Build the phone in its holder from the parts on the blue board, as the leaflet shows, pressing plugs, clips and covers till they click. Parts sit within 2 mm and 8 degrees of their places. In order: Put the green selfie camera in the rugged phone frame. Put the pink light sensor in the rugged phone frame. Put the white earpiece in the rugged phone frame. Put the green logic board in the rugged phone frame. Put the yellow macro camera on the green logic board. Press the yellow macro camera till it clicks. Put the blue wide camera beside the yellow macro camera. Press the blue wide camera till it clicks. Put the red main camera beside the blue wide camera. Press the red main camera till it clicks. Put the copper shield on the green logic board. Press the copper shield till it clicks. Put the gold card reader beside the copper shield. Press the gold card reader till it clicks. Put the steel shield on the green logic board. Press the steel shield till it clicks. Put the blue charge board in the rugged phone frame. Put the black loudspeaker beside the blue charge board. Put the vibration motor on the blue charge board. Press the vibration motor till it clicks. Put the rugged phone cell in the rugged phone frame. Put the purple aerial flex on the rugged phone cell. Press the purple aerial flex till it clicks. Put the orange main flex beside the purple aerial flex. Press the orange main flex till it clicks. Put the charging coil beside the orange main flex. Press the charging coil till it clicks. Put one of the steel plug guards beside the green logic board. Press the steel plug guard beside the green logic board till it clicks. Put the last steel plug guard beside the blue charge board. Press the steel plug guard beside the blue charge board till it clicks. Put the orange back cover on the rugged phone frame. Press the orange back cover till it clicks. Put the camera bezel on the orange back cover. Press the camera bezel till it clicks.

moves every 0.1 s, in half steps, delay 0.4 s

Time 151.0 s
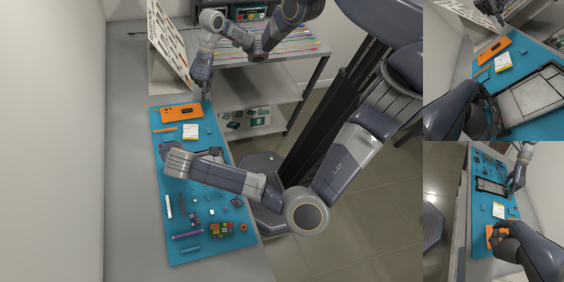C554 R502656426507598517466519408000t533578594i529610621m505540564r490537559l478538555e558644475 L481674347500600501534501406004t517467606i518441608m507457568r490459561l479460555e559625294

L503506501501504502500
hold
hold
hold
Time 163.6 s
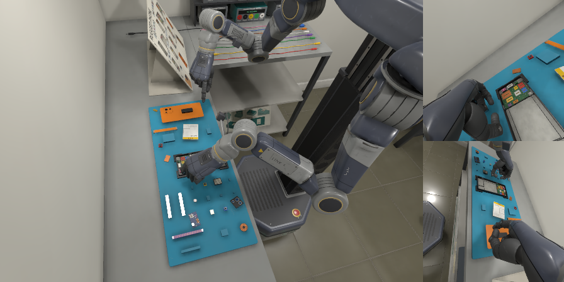C554 R502656426507598517466519408000t533578594i529610621m505540564r490537559l478538555e558644475 L500670334496600502595504531007t517469607i518438608m507457574r490460566l479461559e595652316

Li500501500
Lt500498499i500502499m500500498r500500498l500500498
Lt500499500i500501500m500500501r500500501l501500500
L500504504t500498500i500499500r500500501
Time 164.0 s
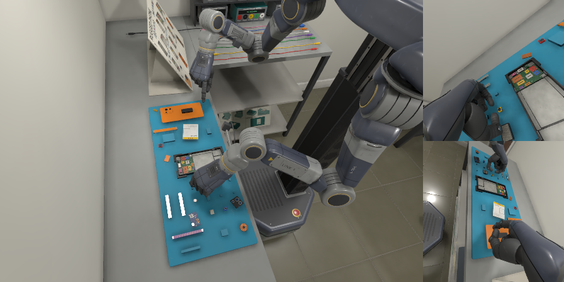C554 R502656426507598517466519408000t533578594i529610621m505540564r490537559l478538555e558644475 L505672328500600500594500534006t517470606i518440607m506457574r490460566l479461559e600653321

L495510509l500500501
L496514511
L498514505
L501510502
L502508499
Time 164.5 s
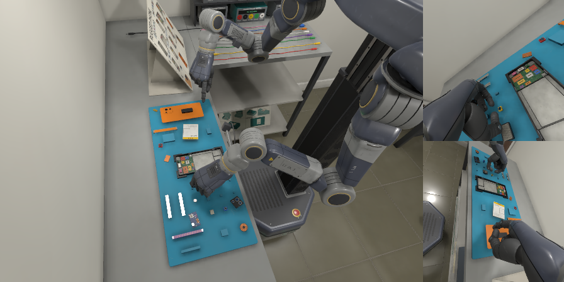C554 R502656426507598517466519408000t533578594i529610621m505540564r490537559l478538555e558644475 L505673328500600500594500535004t518468606i518440607m506457574r490460566l479461560e599653321

hold
hold
hold
Lt500495500i501504500
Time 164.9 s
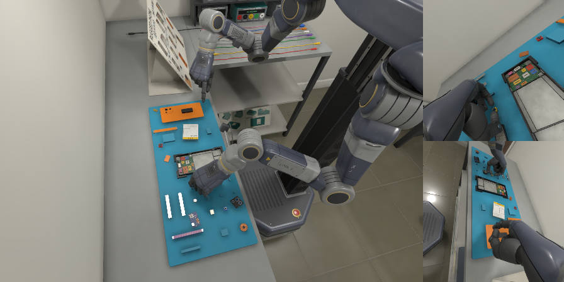C554 R502656426507598517466519408000t533578594i529610621m505540564r490537559l478538555e558644475 L504676329500600500594500535004t518467606i518439607m506457575r490460566l479461560e600654323

hold
Li500504500
Li500504500
Lt500503500i499500500
Lt500501499i500502499m500500498r500500498l500500499
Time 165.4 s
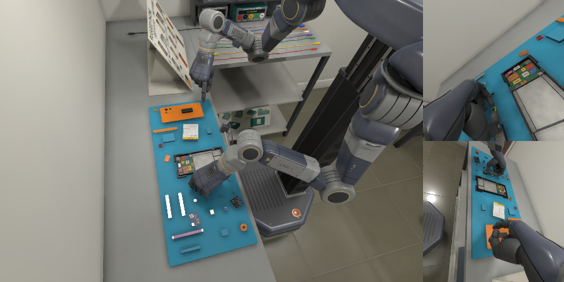C554 R502656426507598517466519408000t533578594i529610621m505540564r490537559l478538555e558644475 L504676329500600500594500535001t518465606i519441607m506457575r490460566l479461560e600654323

Lm500500497r500500497l501500497
Lt500498499i500503499m500500497r500500497
L503496501m500500497r500500497
L503490501m500500497l500499498
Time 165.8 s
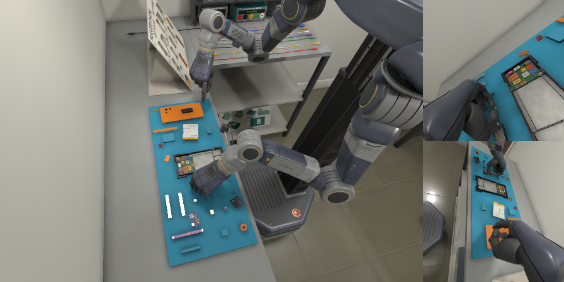C554 R502656426507598517466519408000t533578594i529610621m505540564r490537559l478538555e558644475 L504676329500600500594500535000t518464606i518443608m506457575r490460566l479461560e600654323

L502486499r500499498
L502486499m500499498
L496486506
L483486519501500502500
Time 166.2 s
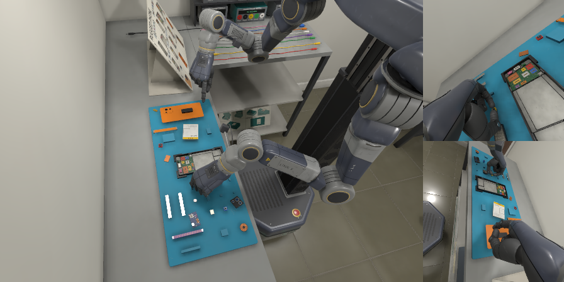C554 R502656426507598517466519408000t533578594i529610621m505540564r490537559l478538555e558644475 L504675330500600500594500535000t518465606i519444608m507457571r490460563l479461557e600654322

L466488536499500503500
L454490551498500505500e428478457
L447494561499500507500
L445502562499500507500
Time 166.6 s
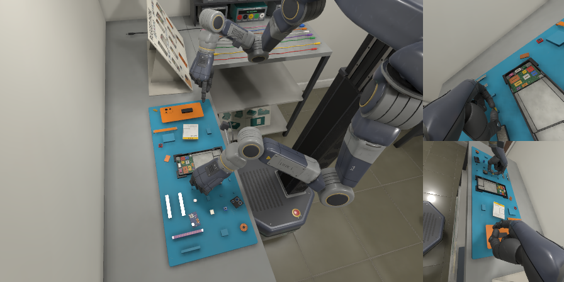C554 R502656426507598517466519408000t533578594i529610621m505540564r490537559l478538555e558644475 L503672330500600500594500535000t518465606i519444608m507456568r490459561l479460555e596652318

L450508557
L462512545500500504500
L475512527500500504500
L492504511
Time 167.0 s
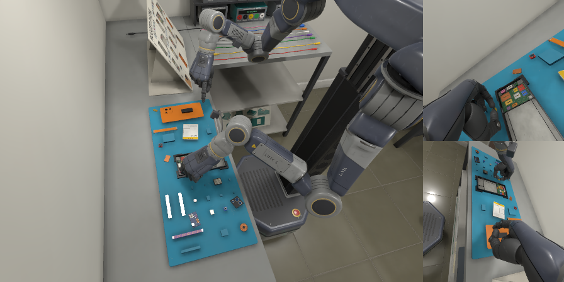C554 R502656426507598518466519408000t533578594i529610621m505540564r490537559l478538555e557644475 L492671342496600499594504535000t518465606i519444608m507456568r490459561l479460555e580648312

L501500502
hold
hold
hold
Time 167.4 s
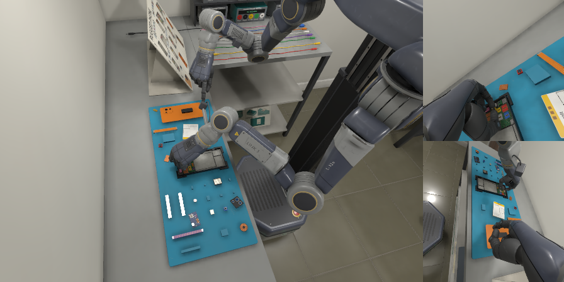C554 R502656426507598517466519408000t533578594i529610621m505540564r490537559l478538555e558644475 L484674350494600498594506535000t518465606i519444608m507456568r490459561l479460555e572646313

L502502499500506500500
L502506499501510502500
L502506499501512502500
L499506498500512500500
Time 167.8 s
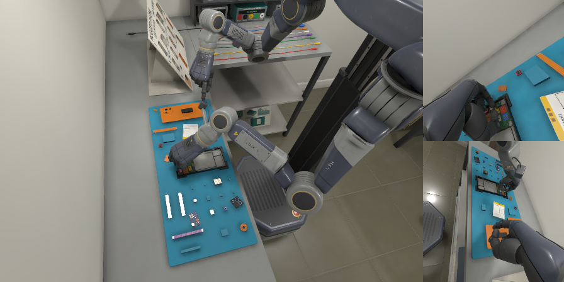C554 R502656426507598517466519408000t533578594i529610621m505540564r490537559l478538555e558644475 L484674350493600498594507535000t518465606i519444608m507456568r490459561l479460555e573646313

L499506498500512500500
L499506498500510500500
Le501496493
hold
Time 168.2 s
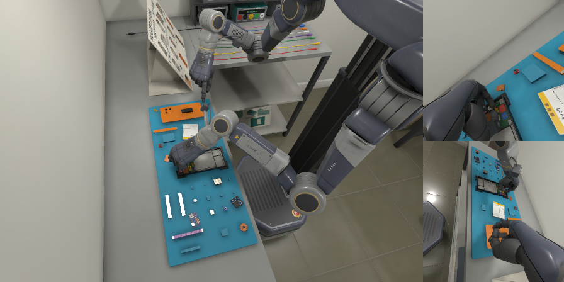C554 R502656426507598517466519408000t533578594i529610621m505540564r490537559l478538555e558644475 L484675350493600499596507527000t518465606i519444608m507456568r490459561l479460555e575646312

hold
hold
Lt500499500i500501500
Lt500499500i500500501
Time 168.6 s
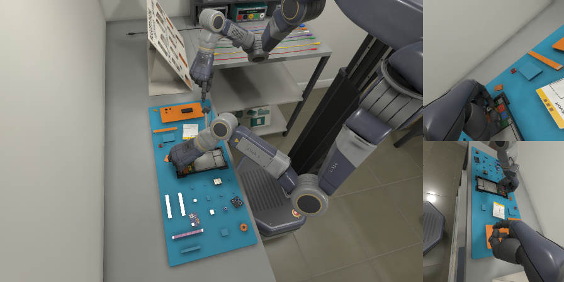C554 R502656426507598517466519408000t533578594i529610621m505540564r490537559l478538555e558644475 L484676350493600499597507522000t518465606i519445607m507456568r490459561l479460555e575646311

Lt500502500i500498500
Lt500503501i500497500
Lt500503500
Lt500501500i499497500
hold
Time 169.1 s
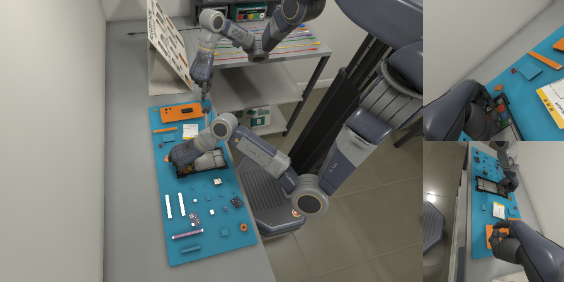C554 R502656426507598517466519408000t533578594i529610621m505540564r490537559l478538555e558644475 L484676350493600499597507522000t518465606i519445608m507456568r490459561l479460555e575646311

Li499497501
L502496499
L502490499
L502484499
L503480501i500499500m500500502r500500502l500500502
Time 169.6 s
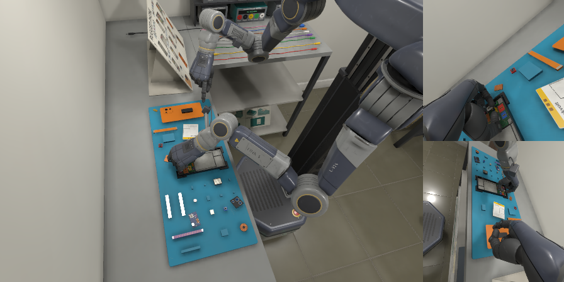C554 R502656426507598517466519408000t533578594i529610621m505540564r490537559l478538555e558644475 L484676350493600499597507522003t517467606i518442607m507456568r490459561l479460555e575646311

R500500491 L508480494r500501503
R494502474 L518486482500498500500m500500502
R488504452500498500500 L531492467m500500502r500500502l500500502
R483506433 L544492452501496497500m500500502r500500502e551516495
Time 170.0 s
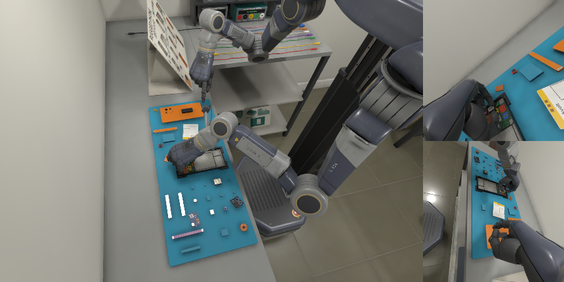C554 R502656426507598517466519408000t533578594i529610621m505540564r490537559l478538555e558644475 L484674350493600499597507522004t517467606i518440608m507456568r490459561l479460555e574645311

R478508417501496502500 L553494439501494497500m500500502e563518503
R474510406501496502500 L560496431500494496500m500500502l500501501
R474512399500496500500 L565496428500494496500
R472512400498496501500 L565498428500494496500m500500502
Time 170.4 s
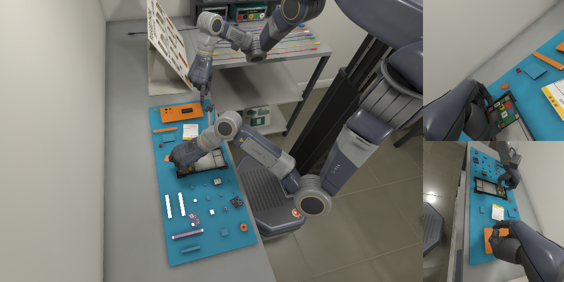C554 R501656421507598518467519408000t533578594i529610621m505540564r490537559l478538555e554643474 L487671346493600499597507523004t517467606i518439608m507456570r490460564l479460558e579647311

R472512400498496501500 L563500428500494496500
R472512400499496503500 L565502427500492496500
R472510405499496503500 L562504430500492496500e517506663
R475510412498496501500 L556504437498494496500e496494624
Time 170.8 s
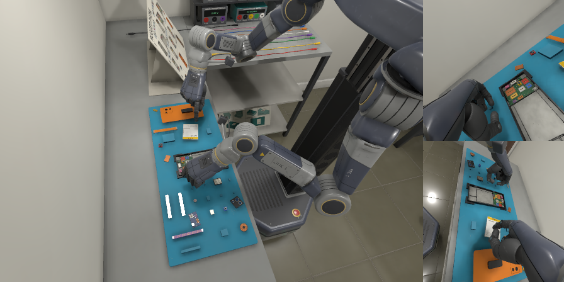C554 R494659398507598519470520407000t533578594i529610621m505540564r490537559l478538555e536639466 L501670330496600500596504528004t517467606i518439608m507456573r490460566l478461559e600653319

R479508428 L551508449498496496500
R485506445 L540508459
R492502464 L525506474499498498500
R498500486 L513502489
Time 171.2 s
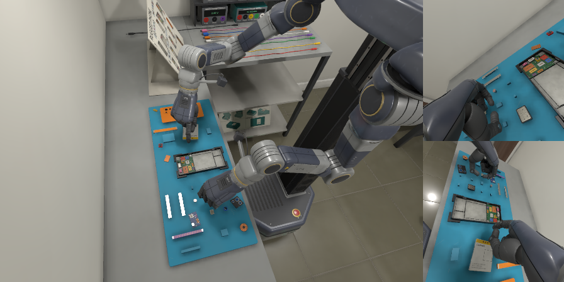C554 R488662377506598519473520406000t533578594i529610621m505540564r490537559l478538555e523633453 L514671315498600501594501533004t518467606i518439608m507456574r490460566l478461559e605654349

hold
R502500504498498501500 L501500502
hold
hold
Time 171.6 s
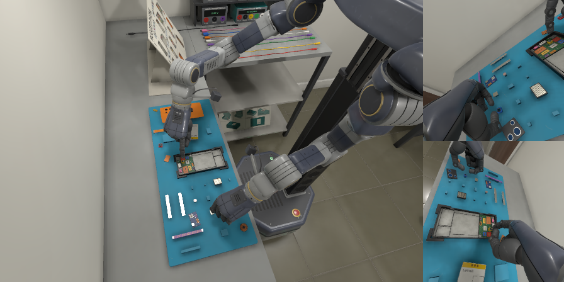C554 R485663366506598519473520406000t533578594i529610621m505540564r490537559l478538555e520631447 L521672308499600500594501535004t518467606i518439608m507456574r490460566l478461559e604653355

R501512502e499498503 Lt500501500i500499500
R501526502
R501528502
R503522501
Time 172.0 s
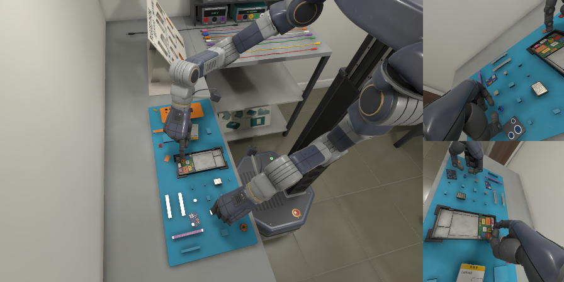C554 R485663366505598518474519405000t533578594i529610621m505540564r490537559l478538555e520631448 L521672308500600500594500535004t518467606i518439608m507456574r490460566l478461559e604653355

R503516501
R501514502
R501518502
R503528501
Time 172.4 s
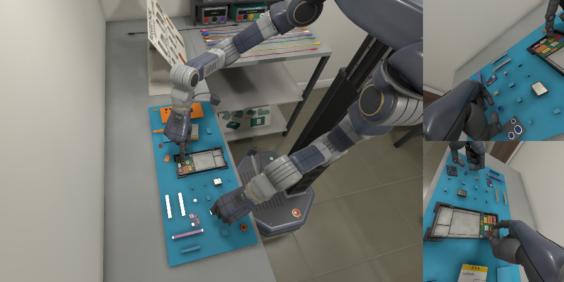C554 R485668366505598518474519405000t533578594i529610621m505540564r490537559l478538555e521632448 L521672308500600500594500535006t517468606i518438608m507456574r490460566l478461559e604653355

R503536501
R504544503
R504542505i499498501
R504536505i498497501
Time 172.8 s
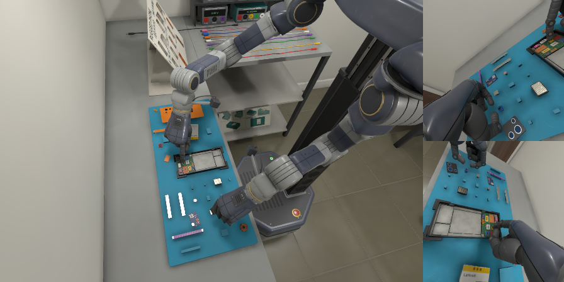C554 R485670366505599516474517405000t533578594i529611621m505540564r490537559l478538555e523634449 L521672308500600500594500535006t517468606i518438608m507456574r490460566l478461559e604653355

R504518503 L495508503
R504498503i498497502 L491514509502502499500
R504482503i498497502 L493516508
R503470501i498497502 L499512503
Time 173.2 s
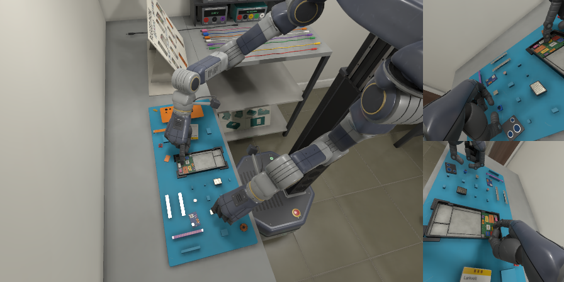C554 R485672366503599511474512404000t533578594i530612620m505540564r490537559l478538555e525635450 L522672308499600500594501535006t517468606i518438608m507456574r490460566l478461559e604653355

R504460500 L503508501
R505458502i501500500e476476496
R503474501i501501499 L503502501
Ri501502499
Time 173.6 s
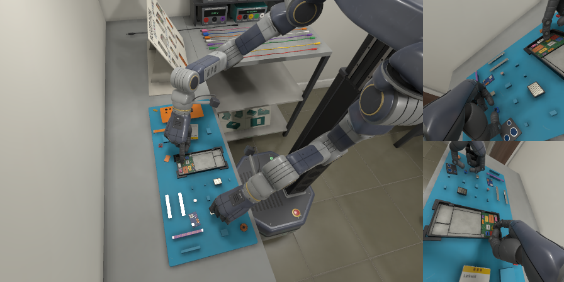C554 R485669366505599516474517405000t533578594i528609621m505540564r490537559l478538555e522633449 L520675309500600501594500534006t517468606i518438608m507456574r490460566l478461559e604653356

R503498501
hold
Lt500496500i500504500
Lt500495500i500505500
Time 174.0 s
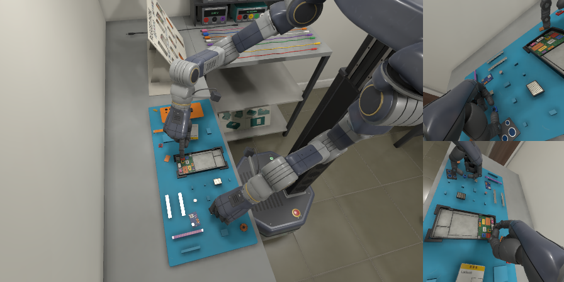C554 R485663366505598518474518405000t533578594i528609622m505540564r490537559l478538555e519630448 L520676309500600501594500534006t517468606i518438608m507456574r490460566l478461559e604653357

Li500505500
Li501505500
Lt500502499i500501499
Lt500501499i500502498m500500498r500500498l501500498
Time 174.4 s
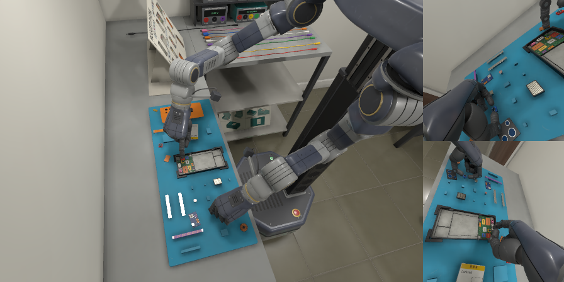C554 R485663366505598518474519405000t533578594i529610621m505540564r490537559l478538555e519630448 L520676309500600501594500534003t517466606i518440608m507456574r490460566l478461559e604653357

R502500504 Lm500500497r500500497
R508498521 Lt500498499i500503499m500500497l501500497
R516496541 L503498501m500500497r500500498
R522494565 L503492501m500500497r499499498l500499498
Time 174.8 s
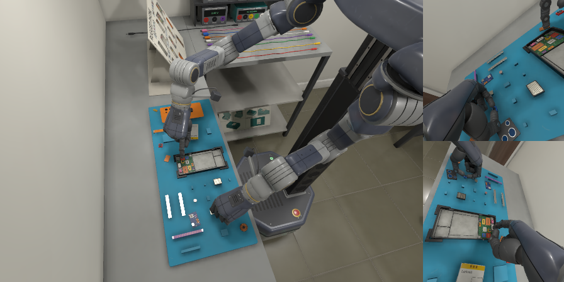C554 R485663366505598518474519405000t533578594i529610621m505540564r490537559l478538555e519630448 L520676309500600501594500534001t517465606i518443608m507456574r490460566l478461559e604653357

R528494580 L503488501
R528494586502500499500 L503486501
R529494588 L501486502r500499499
R529494588e555518549 L493488512e499502485
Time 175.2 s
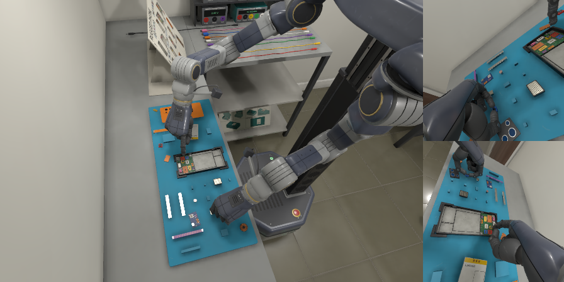C554 R487662373505598518474519405000t533578594i529610621m505540564r490537559l478538555e524634454 L520676309500600501594500534001t517466606i519444608m507456570r491460563l479461556e604653356

R527494584 L482488527e502502481
R523494571 L471490545e504506458
R519496553 L461492557
R511498528 L458496560e500508358
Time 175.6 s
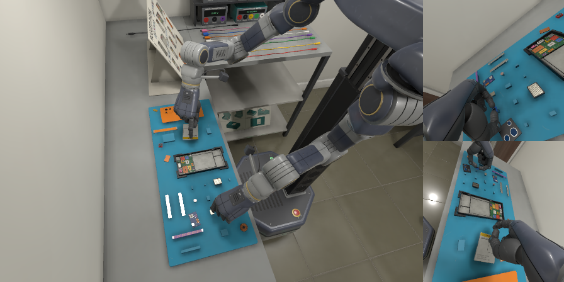C554 R493661392505598518474519405000t533578594i529610621m505540564r490537559l478538555e536639466 L520673310500600500594500534001t517466606i519444608m507456569r490459561l479460555e604654354

L460498559e477494342
L455500564500500500500e446482370
L448498572e421476409
L445498580501498502500e408474442
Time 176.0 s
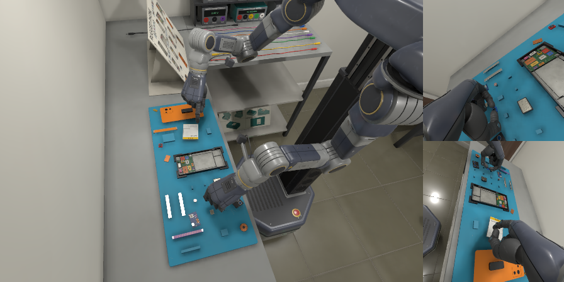C554 R497660406505598518474519405000t533578594i529610621m505540564r490537559l478538555e544641470 L513671320500600500594500534001t517466606i519444608m507456569r490459561l479460555e605655335

L446500582e404474466
L449504578e412474487
R503498501 L454506571e421476502
L463508558e437480508
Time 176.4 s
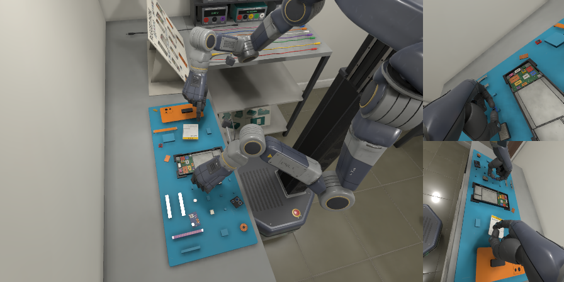C554 R497660405505598519474520405000t533578594i529610621m505540564r490537559l478538555e544641470 L502671334501600499594500534001t517466606i519444608m507456569r490459561l479460555e590650313

L474508543
L484506526
hold
L501500502
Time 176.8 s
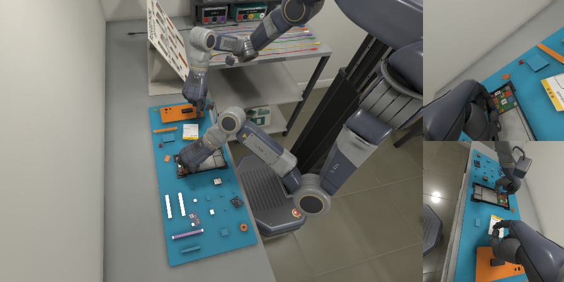C554 R497660406505598519474520405000t533578594i529610621m505540564r490537559l478538555e544641471 L491672350500600499594500535001t517466606i519444608m507456569r490459561l479460555e572645312

hold
hold
L502502499502502499500
L502506499504504498500
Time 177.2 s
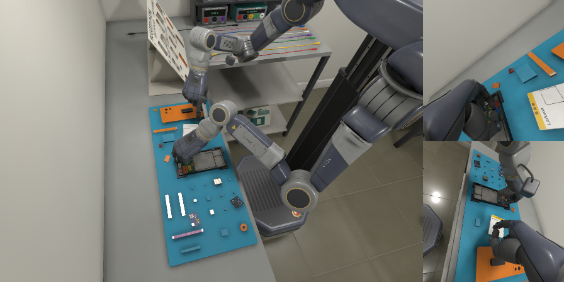C554 R497660406505598519474519405000t533578594i529610621m505540564r490537559l478538555e544641471 L487674355500600500594500535001t517466606i519444608m507456569r490459561l479460555e569644314

L502508499504504498500
L502508499504504498500
L501506497502504499500
L501504497502504499500
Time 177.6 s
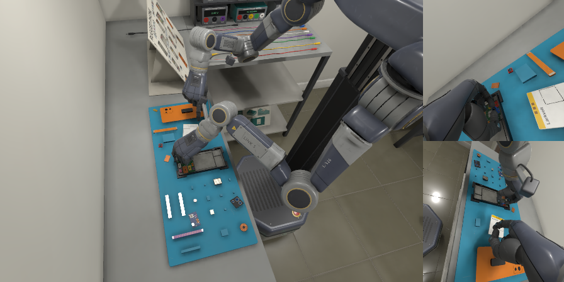C554 R497660406505598519474519405000t533578594i529610621m505540564r490537559l478538555e544641471 L487674355501600501594499533001t517466606i519444608m507456569r490459561l479460555e570644313

hold
hold
hold
Lt500499500i500501500
